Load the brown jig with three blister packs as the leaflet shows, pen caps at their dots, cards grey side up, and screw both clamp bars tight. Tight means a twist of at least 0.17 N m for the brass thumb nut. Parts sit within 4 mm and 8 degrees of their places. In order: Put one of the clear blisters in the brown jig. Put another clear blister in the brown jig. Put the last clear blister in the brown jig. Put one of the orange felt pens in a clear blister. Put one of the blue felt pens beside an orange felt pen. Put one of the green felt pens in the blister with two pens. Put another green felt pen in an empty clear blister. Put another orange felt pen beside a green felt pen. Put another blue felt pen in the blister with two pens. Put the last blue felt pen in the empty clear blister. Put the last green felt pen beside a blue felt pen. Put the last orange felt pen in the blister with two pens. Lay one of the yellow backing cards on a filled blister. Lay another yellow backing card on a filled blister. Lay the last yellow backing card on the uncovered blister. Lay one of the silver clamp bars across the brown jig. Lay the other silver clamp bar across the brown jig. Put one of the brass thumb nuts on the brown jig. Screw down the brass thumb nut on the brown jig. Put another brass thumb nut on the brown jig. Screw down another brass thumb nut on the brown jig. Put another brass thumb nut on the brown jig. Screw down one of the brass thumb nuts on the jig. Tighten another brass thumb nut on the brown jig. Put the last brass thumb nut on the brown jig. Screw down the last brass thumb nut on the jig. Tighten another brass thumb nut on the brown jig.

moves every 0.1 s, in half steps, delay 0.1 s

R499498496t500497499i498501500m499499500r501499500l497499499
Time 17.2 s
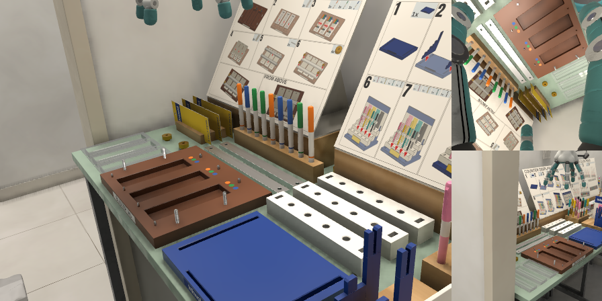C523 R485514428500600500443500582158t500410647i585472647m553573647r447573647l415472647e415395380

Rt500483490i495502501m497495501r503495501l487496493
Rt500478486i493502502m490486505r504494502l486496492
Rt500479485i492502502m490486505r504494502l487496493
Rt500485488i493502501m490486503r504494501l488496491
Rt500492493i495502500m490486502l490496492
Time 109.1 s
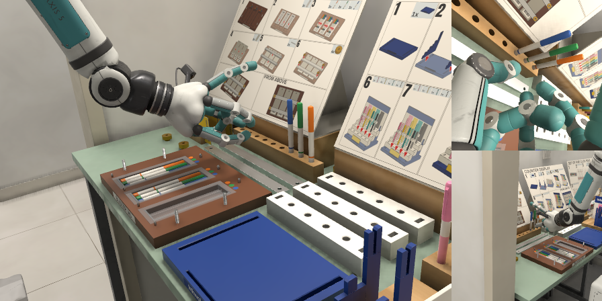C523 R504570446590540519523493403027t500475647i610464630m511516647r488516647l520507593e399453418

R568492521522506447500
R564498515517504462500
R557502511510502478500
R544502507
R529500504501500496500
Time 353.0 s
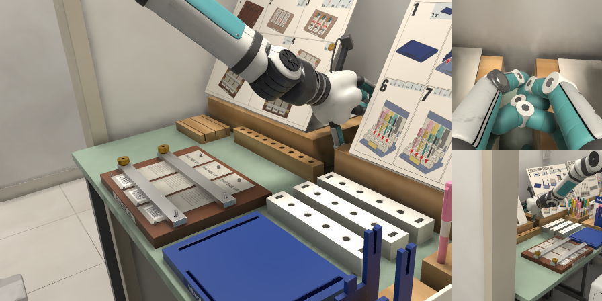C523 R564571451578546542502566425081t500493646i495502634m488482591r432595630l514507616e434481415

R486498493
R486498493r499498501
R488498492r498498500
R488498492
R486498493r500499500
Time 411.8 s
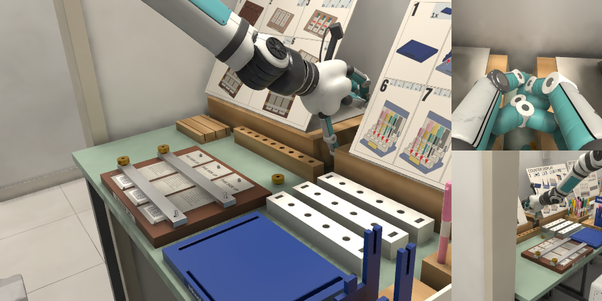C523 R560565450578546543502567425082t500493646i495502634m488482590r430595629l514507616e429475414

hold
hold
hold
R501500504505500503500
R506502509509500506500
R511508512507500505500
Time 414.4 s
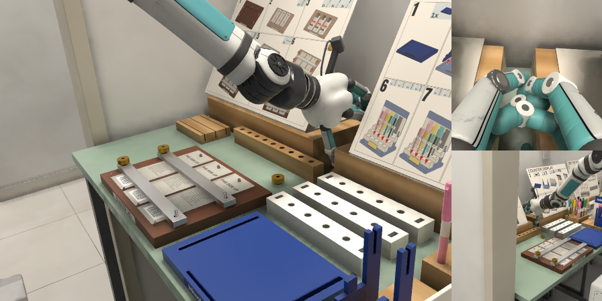C523 R560571448578546543502566425080t500493646i495502634m488482590r432593631l514507616e432478413

R499502496496500511500r499501499
R500504498495500513500
R500506498495502513500r499501499
R500506498495502513500
R500506498495500513500
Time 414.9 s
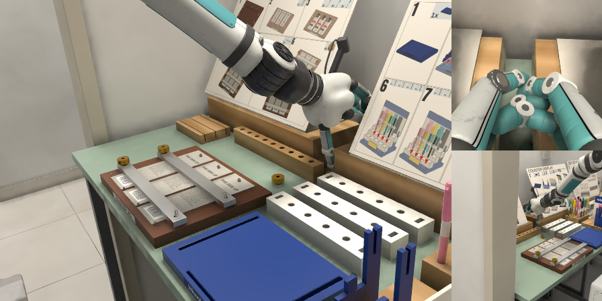C523 R559572447573554541495564424081t500493646i495502634m488482590r431595630l514507616e431478413

R499504496497500513500
R497504495496500511500
hold
hold
hold
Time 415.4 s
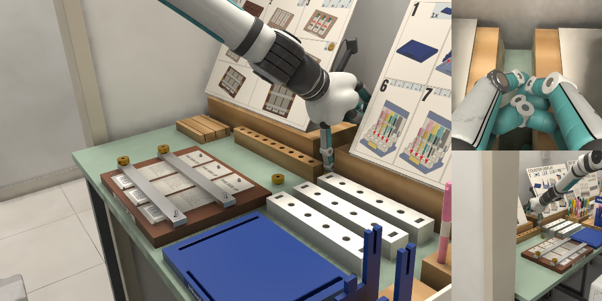C523 R559574446568563539489561421082t500493646i495502634m488482590r431595629l514507616e432479413

hold
R497500496498500502500
R495502495496502503500
R495500495496502501500
R493500497496500501500
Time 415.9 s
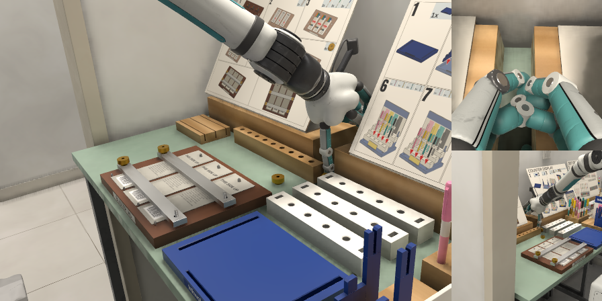C523 R559575446567564538487560421082t500493646i495502634m488482590r431595629l514507616e432478413

R493500497494500501500
R493500497494500499500
R495498497494500499500
R495500497494500499500
R495498497496500499500
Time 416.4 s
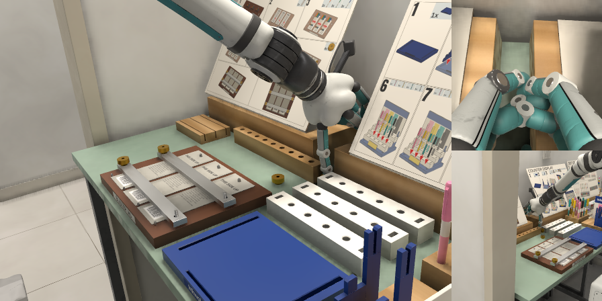C523 R558575445567566534487556418082t500493646i495502634m488482590r431595629l514507616e431478414

R493500497496500499500
R493498495496500499500
R491498494
R489498494500500498500
R489498494
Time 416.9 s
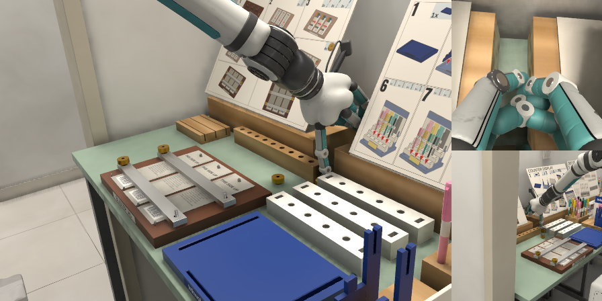C523 R557575444567567532488553416082t500493646i495502634m488482590r431595629l514507616e430476414

R488496492501500496500
R488496492
R486496493501500496500
R486496493
R486496493504498497500
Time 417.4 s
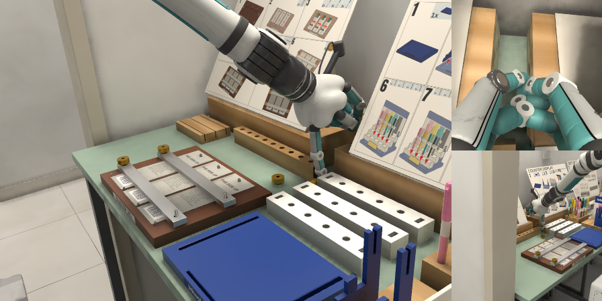C523 R554575443569564532489553416082t500493646i495502634m488482590r431595629l514507616e428474413

R486496493504498497500
R488496492501500496500
R489494494
R493494497502500500500
R502490502503500504500
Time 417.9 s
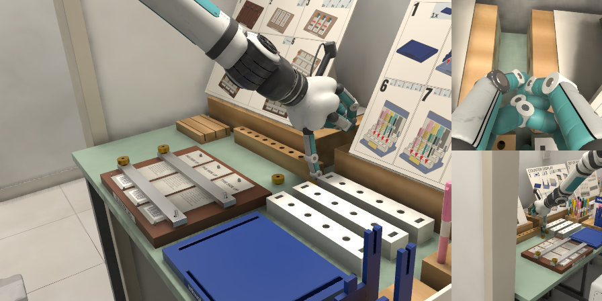C523 R551574441571562533491555417082t500493646i495502634m488482590r431595629l514507616e427472412

R502482502
R500472500
R498466500
R497468496
R492478483499500496500
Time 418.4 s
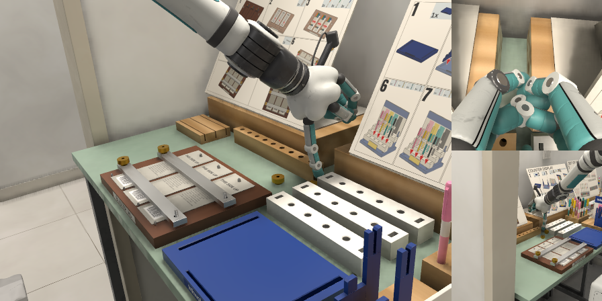C523 R551569441570563534490556418082t500493646i495502634m488482590r431595629l514507616e425470412

R488488470500498492500
R488494462
R490500463500500498500
R493500477
hold
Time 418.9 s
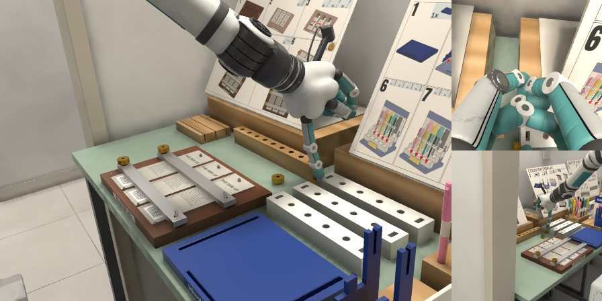C523 R549566434572560535493556417082t500493646i495502634m488482590r431595629l514507616e422468409

hold
hold
hold
R498506498
R498516498
R498520498
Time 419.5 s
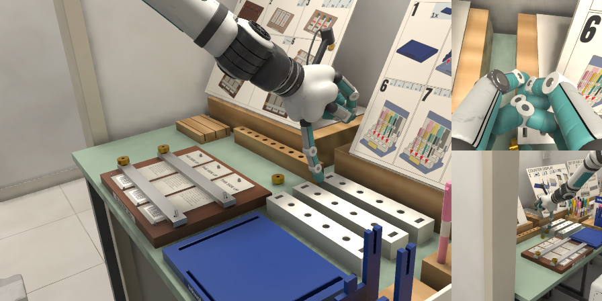C523 R549568433572560534493556417082t500493646i495502634m488482590r431595629l514507616e422468408

R496516501
R495510503
R493502507
R492498510
R490498510
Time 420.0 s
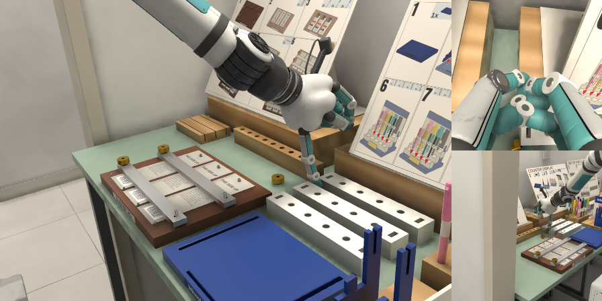C523 R548571434572560534493556417082t500493646i495502634m488482590r431595629l514507616e424469409

R492498510
R493498507
R493498507
R493500507
R493498507
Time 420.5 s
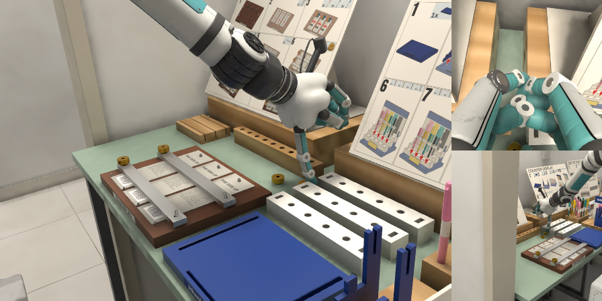C523 R547571436572560534493556417082t500493646i495502634m488482590r431595629l514507616e423468410

R493498506
R495496503505500503500
R496496501507500505500
R498492498
R498488498
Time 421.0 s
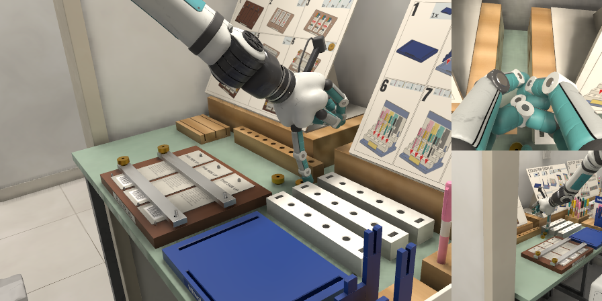C523 R545571438571561536491558419082t500493646i495502634m488482590r431595629l514507616e422468410

R498486498500500498500
R498486498498500498500
R501486496495500497500
R507488493495500497500
R508490490
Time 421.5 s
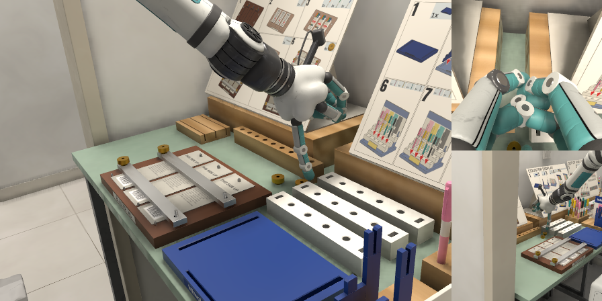C523 R546567437572560535492556418082t500493646i495502634m488482590r431595629l514507616e421466410

R510490490
R507492493
hold
hold
hold
R500502512
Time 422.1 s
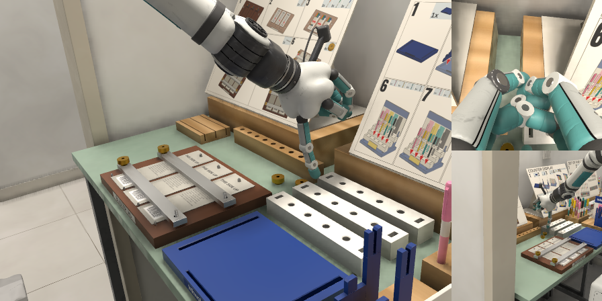C523 R548566436572560534493556417082t500493646i495502634m488482590r431595629l514507616e421467409

R503508524
R506510527505500503500
R508510521507500507500
R506516511505500505500
R501520504
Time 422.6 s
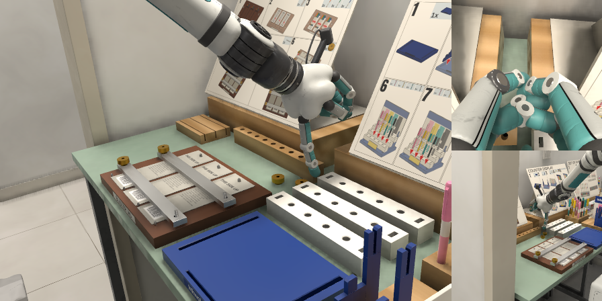C523 R549569441570561536491558419082t500493646i495502634m488482590r431595629l514507616e424469411

R498522502
R496522501
R495512503
R491502504
R489496504
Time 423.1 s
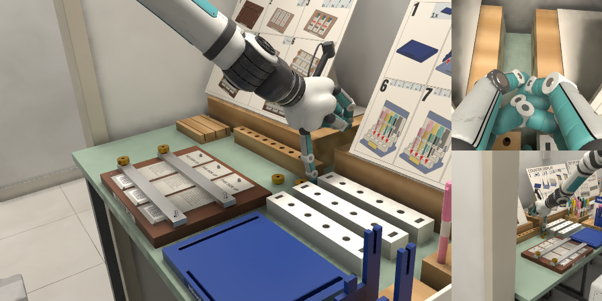C523 R549574442570562537491558419082t500493646i495502634m488482590r431595629l514507616e426472412

R489496504502500500500
R488496500
R487498497502500500500
R488498492
R488498492502500500500
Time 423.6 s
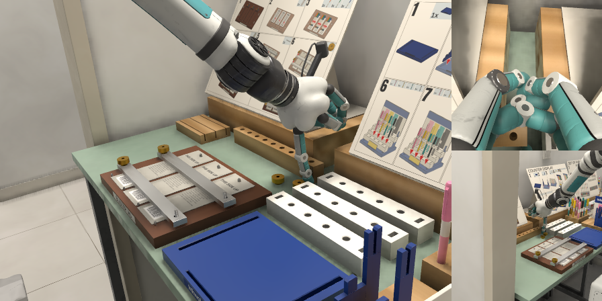C523 R547574442570561537491559420082t500493646i495502634m488482590r431595629l514507616e425470412

R488498492
R489498494
R496490499
R500482502
R502476502
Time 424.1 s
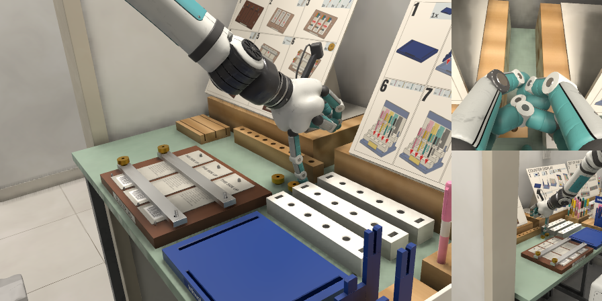C523 R544573441570560538491560421082t500493646i495502634m488482590r431595629l514507616e423469411

R502472502
R502468502498500500500
R502468500498500498500
R500480500
hold
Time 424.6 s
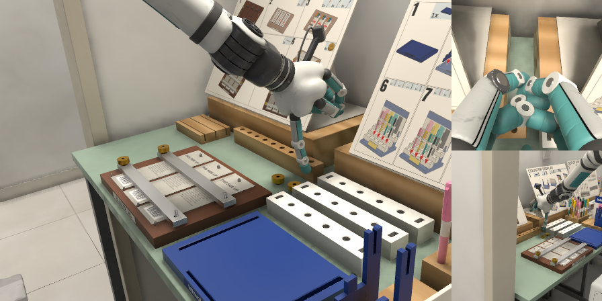C523 R546566442570561537491559420082t500493646i495502634m488482590r431595629l514507616e421466411

hold
R500498498
hold
Rt500491501i504499505m501502509r501499500l499497506
Rt500487502i509497505m502503511r507490509l491495512
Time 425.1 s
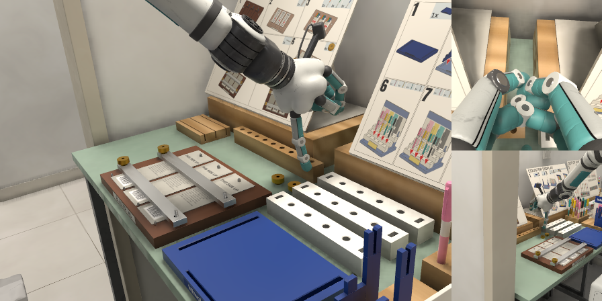C523 R546566442570561537491559420082t500493646i495502634m488482590r431595629l514507616e420466411

Rt500487502i507498502r508489510l491495512
Rt500487501i507499501m501502509r509488509l490494511
Rt500487501i508500501m500501508r509487509l490494511
Rt500487500i509500502r510487508l489494511
Rt500487499i509500502m500501506r510487507l489494510
